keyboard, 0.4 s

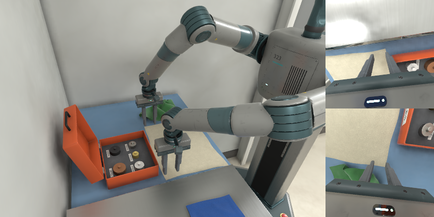R -57 708 894, 0 100 0, -95 0 -32, 41. L 46 707 585, 0 100 0, -95 0 -32, 43. Base. Camera 749, 1 57 82, 100 -2 0

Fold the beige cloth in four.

R> a1 f16 L> f16
